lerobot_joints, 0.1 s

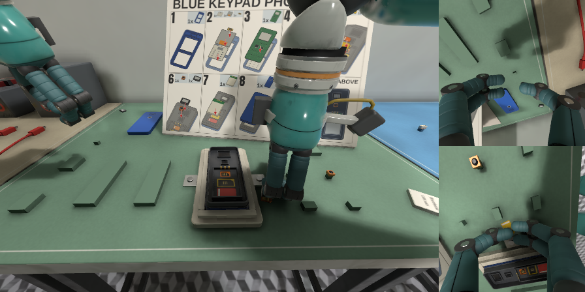R joints 79 32 -69 106 -107 92 84, 379 -7 1, -1 1 -100, -100 -7 1, 0, tips 0 -7 130, 12 7 131, -12 9 129. L joints 69 99 -66 134 -100 71 138, 360 347 76, 18 7 -98, 14 99 9, 21, tips 0 20 129, 12 -18 131, -12 -18 130. Torso joints 470. Base. Head 17 34. Camera 192 25 188, 79 24 -56, 29 -96 0
{"right_j1.pos": 78.9, "right_j2.pos": 31.8, "right_j3.pos": -69.4, "right_j4.pos": 105.8, "right_j5.pos": -106.6, "right_j6.pos": 91.8, "right_j7.pos": 83.6, "right_grip.pos": 0, "right_thumb_x.pos": 0.0, "right_thumb_y.pos": -7.2, "right_thumb_z.pos": 129.6, "right_index_x.pos": 11.5, "right_index_y.pos": 7.3, "right_index_z.pos": 130.8, "right_middle_x.pos": -11.5, "right_middle_y.pos": 9.2, "right_middle_z.pos": 129.3, "left_j1.pos": 69.0, "left_j2.pos": 98.8, "left_j3.pos": -65.6, "left_j4.pos": 134.3, "left_j5.pos": -99.6, "left_j6.pos": 71.3, "left_j7.pos": 138.3, "left_grip.pos": 17, "left_thumb_x.pos": 0.0, "left_thumb_y.pos": 19.9, "left_thumb_z.pos": 129.0, "left_index_x.pos": 11.5, "left_index_y.pos": -18.5, "left_index_z.pos": 130.6, "left_middle_x.pos": -11.5, "left_middle_y.pos": -18.4, "left_middle_z.pos": 130.4, "t1.pos": 469.8, "forward.pos": 0.0, "left.pos": 0.0, "turn_left.pos": 0.0, "pan.pos": 16.7, "tilt.pos": 34.3}

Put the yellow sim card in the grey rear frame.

{"right_j1.pos": 78.9, "right_j2.pos": 31.6, "right_j3.pos": -69.7, "right_j4.pos": 105.4, "right_j5.pos": -107.0, "right_j6.pos": 91.7, "right_j7.pos": 83.5, "right_grip.pos": 0, "right_thumb_x.pos": 0.0, "right_thumb_y.pos": -5.4, "right_thumb_z.pos": 129.7, "right_index_x.pos": 11.5, "right_index_y.pos": 9.2, "right_index_z.pos": 130.4, "right_middle_x.pos": -11.5, "right_middle_y.pos": 6.3, "right_middle_z.pos": 130.4, "left_j1.pos": 69.0, "left_j2.pos": 98.9, "left_j3.pos": -65.5, "left_j4.pos": 134.3, "left_j5.pos": -99.6, "left_j6.pos": 71.3, "left_j7.pos": 138.3, "left_grip.pos": 17, "left_thumb_x.pos": 0.0, "left_thumb_y.pos": 20.1, "left_thumb_z.pos": 129.1, "left_index_x.pos": 11.5, "left_index_y.pos": -18.8, "left_index_z.pos": 130.7, "left_middle_x.pos": -11.5, "left_middle_y.pos": -18.7, "left_middle_z.pos": 130.6, "t1.pos": 469.6, "forward.pos": 0.1, "left.pos": -0.1, "turn_left.pos": 0.0, "pan.pos": 16.6, "tilt.pos": 34.3}
